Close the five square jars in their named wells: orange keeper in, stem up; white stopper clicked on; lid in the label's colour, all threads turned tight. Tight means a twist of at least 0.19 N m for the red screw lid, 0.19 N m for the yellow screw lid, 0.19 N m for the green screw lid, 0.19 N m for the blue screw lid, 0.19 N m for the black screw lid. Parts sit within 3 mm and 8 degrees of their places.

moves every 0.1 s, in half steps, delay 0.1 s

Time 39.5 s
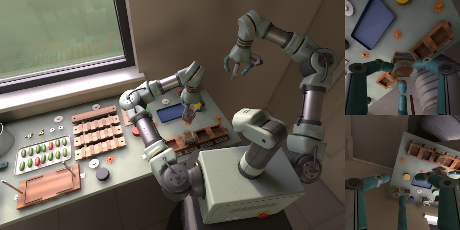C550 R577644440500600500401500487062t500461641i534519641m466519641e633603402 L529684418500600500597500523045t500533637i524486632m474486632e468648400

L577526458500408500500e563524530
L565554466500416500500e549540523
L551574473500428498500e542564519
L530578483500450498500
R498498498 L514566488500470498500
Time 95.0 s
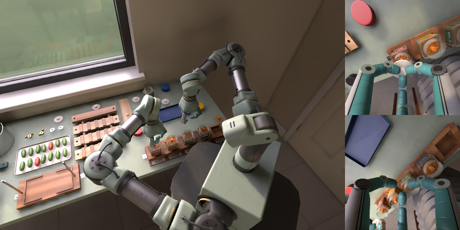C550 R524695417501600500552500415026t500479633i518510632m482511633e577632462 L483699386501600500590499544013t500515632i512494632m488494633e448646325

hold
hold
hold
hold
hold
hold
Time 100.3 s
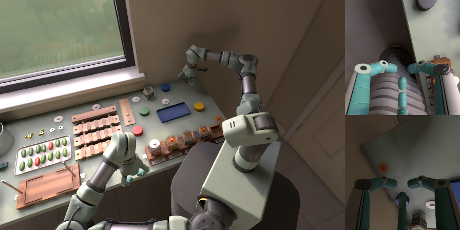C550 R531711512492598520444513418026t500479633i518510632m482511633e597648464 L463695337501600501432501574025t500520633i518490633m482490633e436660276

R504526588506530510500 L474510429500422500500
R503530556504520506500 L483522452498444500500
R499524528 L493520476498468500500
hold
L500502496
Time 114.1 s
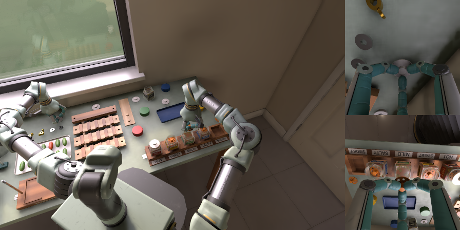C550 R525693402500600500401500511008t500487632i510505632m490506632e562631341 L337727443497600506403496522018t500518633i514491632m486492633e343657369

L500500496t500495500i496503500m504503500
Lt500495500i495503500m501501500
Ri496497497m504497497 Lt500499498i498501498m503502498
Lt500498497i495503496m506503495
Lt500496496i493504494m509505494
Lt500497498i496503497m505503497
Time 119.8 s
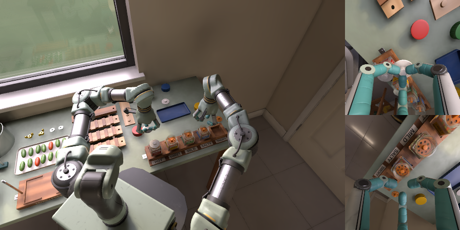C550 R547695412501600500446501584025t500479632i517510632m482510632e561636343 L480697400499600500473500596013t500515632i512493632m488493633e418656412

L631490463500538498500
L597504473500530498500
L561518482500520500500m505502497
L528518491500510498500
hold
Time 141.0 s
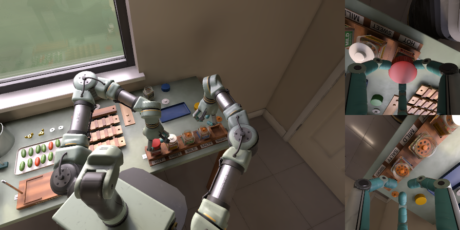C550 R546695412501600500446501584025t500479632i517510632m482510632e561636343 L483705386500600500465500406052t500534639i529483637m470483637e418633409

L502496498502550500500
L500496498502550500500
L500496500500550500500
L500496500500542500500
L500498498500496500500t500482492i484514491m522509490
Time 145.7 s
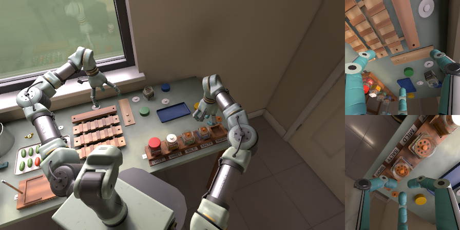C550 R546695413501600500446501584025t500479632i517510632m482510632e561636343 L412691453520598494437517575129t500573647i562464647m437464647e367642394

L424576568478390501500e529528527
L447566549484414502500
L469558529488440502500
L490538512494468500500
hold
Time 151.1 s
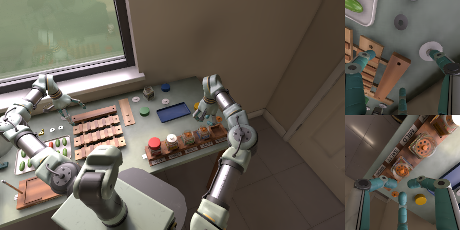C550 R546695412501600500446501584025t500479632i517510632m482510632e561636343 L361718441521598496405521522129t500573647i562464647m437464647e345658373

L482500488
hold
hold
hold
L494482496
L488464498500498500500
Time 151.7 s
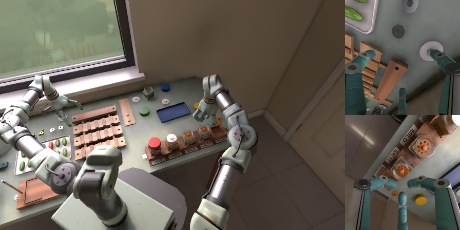C550 R546695412501600500446501584025t500479632i517510632m482510632e561636343 L359718440521598496405521522130t500574646i562464647m437464647e345658372

L472448501504498508500t500499500
L454450505508500518500t500495500i497502500m503501499
L436470508513500526500t500487500i490506500m509505499
L426498510515500532500t500488500i490506500m509506500
L438522508513498528500t500491500i490506500m510506500
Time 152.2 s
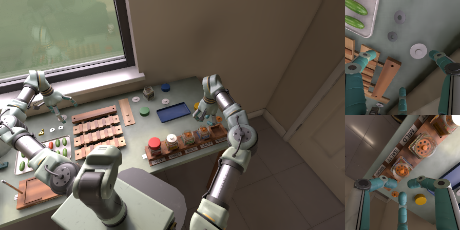C550 R546695412501600500446501584025t500479632i517510632m482510632e561636343 L349710442510599501403510522116t500566647i557467647m443467646e344658370

L460532507509500520500t500495500i490506500m511506500
L482524502t500496500i490506500m510506500
L494510500502500504500t500495500i490506500m510506500
Lt500493500i490506498m510506498
Lt500492500i490506494m510506494
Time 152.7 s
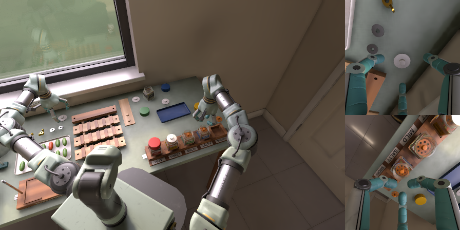C550 R546695413501600500446501584025t500479632i517510632m482510632e561636343 L342716444499600506403497522088t500557647i543475647m457475647e343658369

Lt500491500i490506490m510506491
Lt500492500i489506488m512507488
Lt500488494i490506491m511506491
Lt500488490i490506495m510505494
Lt500488488i491505498m509505498
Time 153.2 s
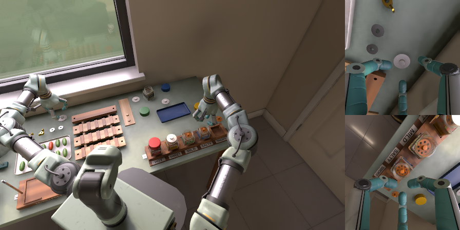C550 R546695412501600500446501584025t500479632i517510632m482510632e561636343 L342716444499600506402497522049t500539642i525486633m475486633e343658369

Lt500488491i495503500m505503500
Lt500491495i495502500m504503500
Lt500493498
Lt500495499i498501500m502501500
Lt500496500
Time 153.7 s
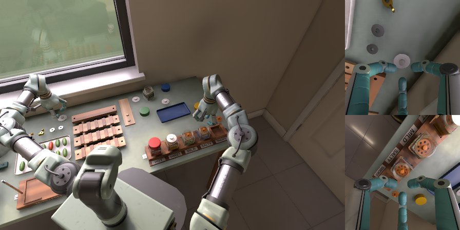C550 R546695412501600500446501584025t500479632i517510632m482510632e561636343 L342716444499600506402497522029t500526633i518489633m481490633e343658369

Lt500495500
Lt500497499i498502498m502501498
L502506498t500497500i500501500m501500500
L506524500502500502500t500498499i496502498m504502498
L506538502t500498501i499500501m501500501
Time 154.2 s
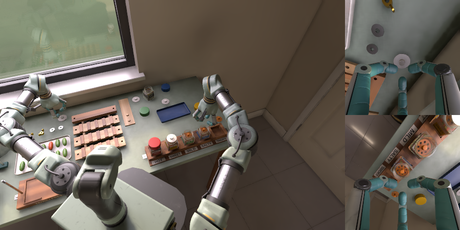C550 R546695412501600500446501584025t500479632i517510632m482510632e561636343 L342717444499600506402498522024t500521632i517491632m483490632e343659369

L504546502t500499499i497501499m502501499
L502542500t500501500i501499501m499500501
L500534500t500500501i500500501m500500501
L500520498t500496501i497502501m503502501
L500508498
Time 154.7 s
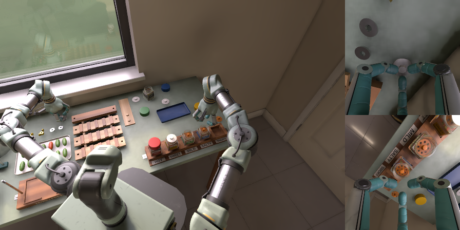C550 R546695413501600500446501584025t500479632i517510632m482510632e561636343 L342726445498600506403496522021t500519633i515491633m485491633e344659370

Lt500495500i496503500m504503500
Lt500495500i495503500m504503500
Lt500500499i499501499m501501499
Lt500498498i496502497m504502497
Lt500496496i494503494m507503494
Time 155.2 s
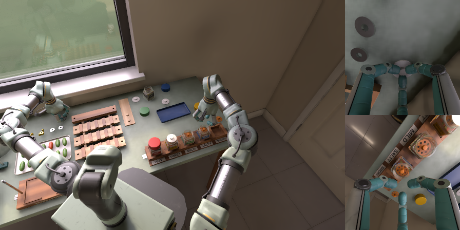C550 R546695412501600500446501584025t500479632i517510632m482510632e561636343 L342727445498600506402496522014t500516633i512493633m487493633e344659370

Li493504495m507504495
hold
L502492496
L502474496
L504450494500502500500
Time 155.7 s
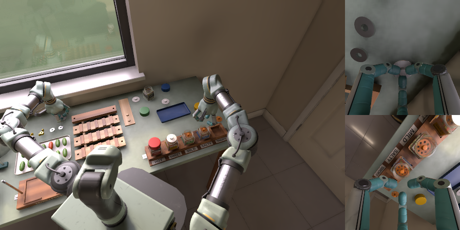C550 R546695413501600500446501584025t500479632i517510632m482510632e561636343 L342726445498600506402496522012t500515632i512493632m488493632e343659370

L514422490500508500500
L532408483500516500500
L569422472498528502500
L605448463498536502500
L631468457496542502500
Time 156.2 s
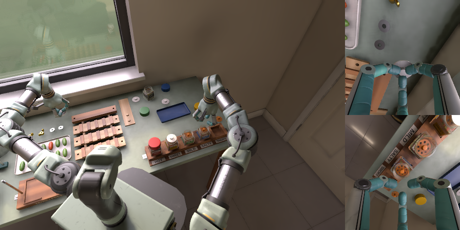C550 R546695412501600500446501584025t500479632i517510632m482510632e561636343 L353711441498600506407496536012t500515632i512493632m488493632e342658367

L639478456496542502500
L641480454496542500500
L641480454496542500500
L641480454496542500500
L641478456496544500500
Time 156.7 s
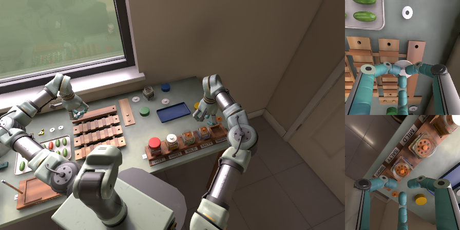C550 R546695412501600500446501584025t500479632i517510632m482510632e561636343 L383707431498600504423496563012t500515632i512493632m488493632e344657371

Re494504504 L639478456496542500500e541478555
L639478454496542500500
L639478454498542500500
L639480454496542498500
L639480454496542498500
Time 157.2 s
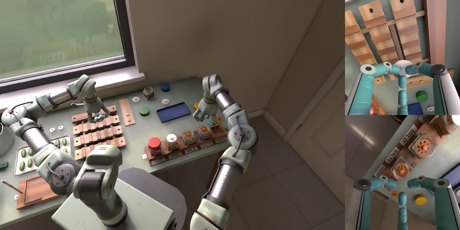C550 R546695412501600500446501584025t500479632i517510632m482510632e561636343 L414703422499600503447497585012t500515632i512493632m488493632e355652384

L637480456496542498500
L631480457498540498500
L617486461498536498500e585474558
L587502470498528498500
L553516481498518498500
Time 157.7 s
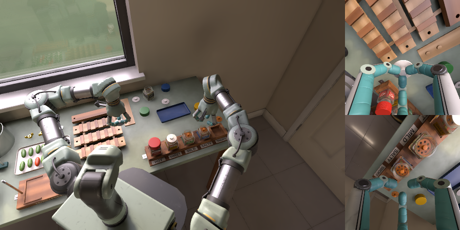C550 R547695413501600500446501584025t500479632i517510632m482510632e561636343 L441700414500600501473499596012t500515632i512493632m488493632e372646398

L524518491
L508508494500504500500
hold
hold
hold
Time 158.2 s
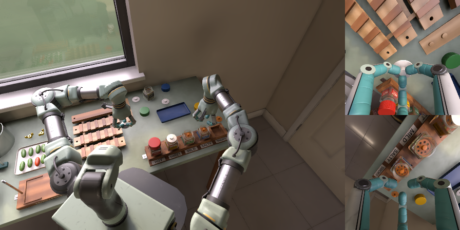C550 R546695413501600500446501584025t500479632i517510632m482510632e561636343 L444703413500600500477500597012t500515632i512493632m488493632e375647399

B503498495
B512493483
B523487467
B533481452
L512500502 B541476441
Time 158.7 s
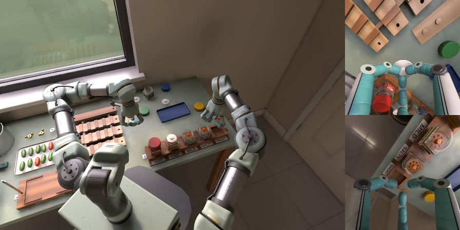C550 R571695408501600500456501590025t500479632i518510632m482510632e574637339 L469703420500600500489500599012t500515632i512493632m488493632e395647412

B545473435
L498496496500500500500 B545472435
B541474439
B535479447
B526484460
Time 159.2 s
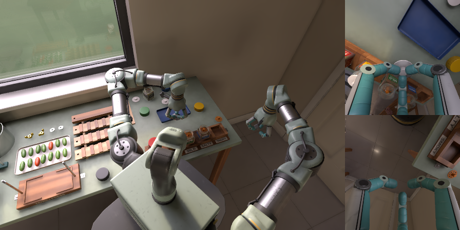C550 R616695394500600500475500597025t500479632i518510632m482510632e608636323 L519703427500600500509500600012t500515632i512493632m488493632e448647435

B516491477
Li493504495
hold
hold
hold
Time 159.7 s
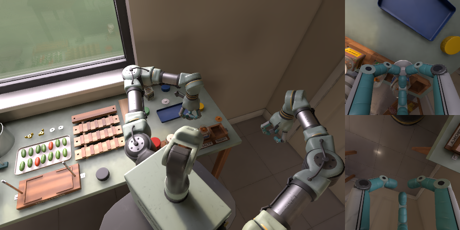C550 R623694390501600500479501598025t500479632i518510632m482510632e613636320 L527703427501600500513500599012t500515632i512494632m488493632e458647438

hold
L508498496
hold
hold
hold
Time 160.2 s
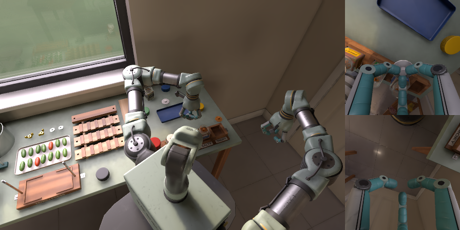C550 R624695390500600499479501598025t500479632i518510632m482510632e613636320 L528703427500600500513500599012t500515632i512494632m488493632e458647438

hold
hold
hold
L506478490
L517462480500502500500
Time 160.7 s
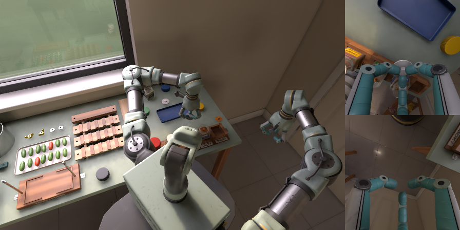C550 R624695390500600499479501598025t500479632i518510632m482510632e613636320 L528702427500600500513500599012t500515632i512494632m488493632e459647438

L541456459500506500500
L566464438500510500500
L580476422500512500500
L580484422500510500500
L560502440500508500500
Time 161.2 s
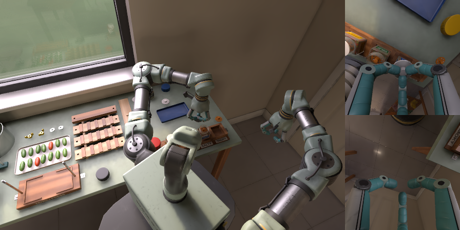C550 R624695390500600499479501598025t500479632i518510632m482510632e613636320 L541696414500600500520500598012t500515632i512494632m488493632e476642439

L535516461500506500500
L515518480
hold
hold
L500498498
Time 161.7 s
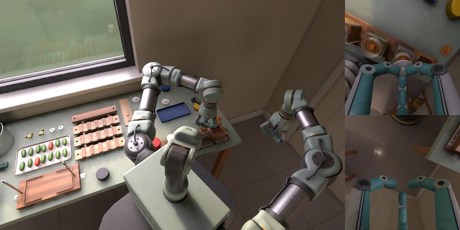C550 R624695390501600499479501598025t500479632i518510632m482510632e613636320 L546698410500600500522500598012t500515632i512494632m488493632e482643439

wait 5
L498498498
hold
Lt500496498i492504494m506503497
hold
hold
L500510498
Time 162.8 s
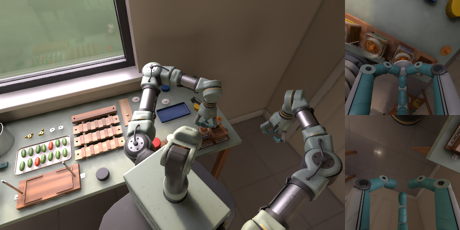C550 R624695390501600499479501598025t500479632i518510632m482510632e613636320 L546699410500600500522500598012t500515632i512493632m488493632e482643439

L500520498
L500530496
L500530496
L500526496
L500520498
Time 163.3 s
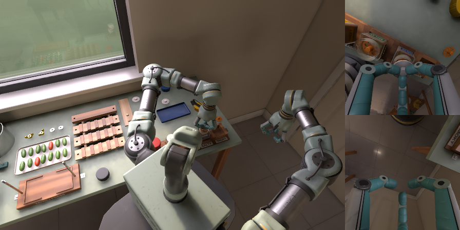C550 R624695390501600499479501598025t500479632i518510632m482510632e613636320 L546704410500600500522500598012t500515632i512493632m488493632e482647439

L500510498502500498500
hold
hold
hold
L500504498
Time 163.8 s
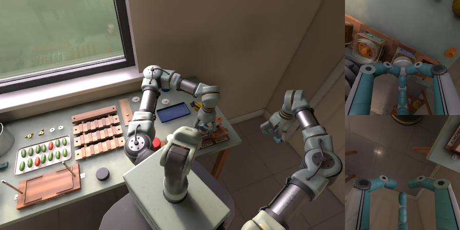C550 R624695390501600499479501598025t500479632i518510632m482510632e613636320 L546706410501600501522499598012t500515632i512493632m488493632e482648439

L500510498
L500516498
L500520498
L500520498
L500522498t500496498i493504497m506504496
L500524500
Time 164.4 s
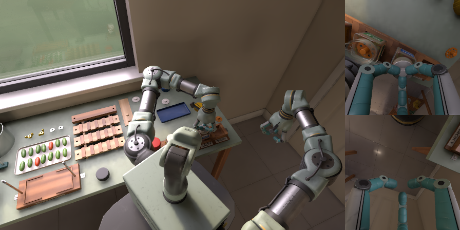C550 R623694390501600500479501598025t500479632i518510632m482510632e613636321 L546707410501600501522499598013t500515631i512493630m488493631e482649439

hold
L500524500
L500526500
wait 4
L500516498t500498500i496502499m503502499
L500504498t500500501i499500500m501500500
L500496498t500502500i501499500m499499500
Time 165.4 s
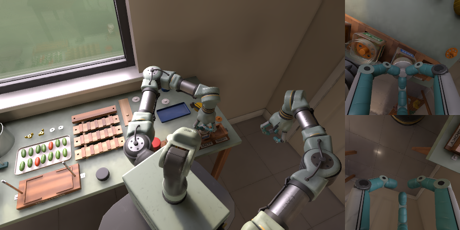C550 R623695390501600500479501598025t500479632i518510632m482510632e613636321 L546707410501600501522499598013t500515630i513493629m488493630e482649439

L500486498t500503500i502499500m497499500
L498468498500498500500t500504500i503499500m497499500
L494448500500496500500t500501500i500501500m500501500
L478440515500484500500t500508501i507496501m492496501
L457446535500474500500t500514504i515491507m484491507
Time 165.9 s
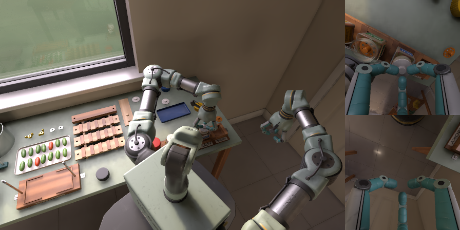C550 R624695390500600499479501598025t500479632i518510632m482510632e613636320 L545700411500600500519499598020t500519630i515492630m485491630e481645439

L438464558500464500500t500517509i518489511m482489511
L426482570498458500500t500514510m486492510
L420494578498454502500
L418500580500454502500t500504503i503498502
L418500580500454502500
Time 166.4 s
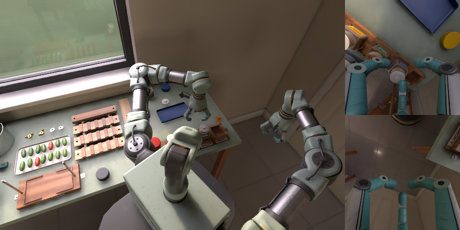C550 R623695390501600499479501598025t500479632i518510632m482510632e613636320 L531696425500600499491501600060t500538641i533481641m467481641e461645438

L420500578500454500500
L420498578500454500500
L418500578500454500500t500501500
L418500578500456502500
L418500580500456502500
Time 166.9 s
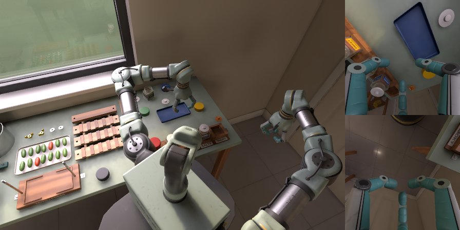C550 R624695390501600499479501598025t500479632i518510632m482510632e613636320 L513697442501600499458501591062t500539641i534481641m467481641e443649434

L420498580502454502500
L418498580502454500500
L418498578502454500500
L418500578500454500500
L420500578500454502500
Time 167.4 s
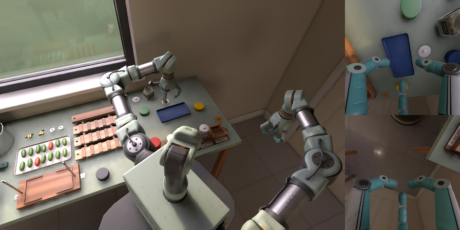C550 R624695390501600499479501598025t500479632i518510632m482510632e613636320 L496697460501600499430501571062t500540641i534481641m467481641e432652430

L420500578500454502500
L418498580502456502500
L418498578502454500500
L418498578502454500500
L422502574500456502500
